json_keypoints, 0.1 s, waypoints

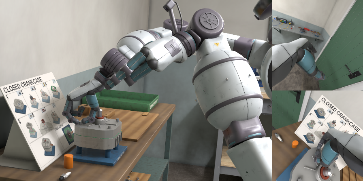R 784 130 984, -1 0 -100, 97 25 -1, 0, tips 24 43 134, 27 71 136, 8 54 93. L 532 589 1232, 79 5 -61, 9 -100 4, 68, tips 21 2 153, 21 -118 155, 9 -54 93. Base. Camera 272 1553 1380, 21 -96 -17, -97 -23 7
{"right": {"points": [784.9, 129.6, 1103.8, 773.9, 127.3, 983.9, 793.3, 132.4, 983.7], "thumb": [24.0, 42.9, 134.0], "index": [27.1, 71.1, 136.3], "middle": [8.3, 54.5, 92.9]}, "left": {"points": [436.6, 583.9, 1304.6, 535.6, 545.6, 1233.3, 528.0, 633.3, 1230.0], "thumb": [21.2, 2.4, 153.4], "index": [21.1, -118.2, 154.5], "middle": [8.8, -53.9, 92.9]}, "base": [0.0, 0.0, 0.000]}

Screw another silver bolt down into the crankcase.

{"right": {"points": [783.6, 128.6, 1103.0, 772.4, 129.8, 983.1, 792.4, 128.6, 982.9], "thumb": [24.6, 45.9, 131.5], "index": [27.6, 66.6, 133.3], "middle": [8.3, 54.5, 91.9]}, "left": {"points": [437.1, 583.6, 1303.7, 536.0, 545.4, 1232.6, 528.6, 632.3, 1229.2], "thumb": [21.2, 1.5, 153.4], "index": [21.3, -117.3, 155.2], "middle": [8.8, -53.9, 93.0]}, "base": [-0.1, -0.4, 0.000]}
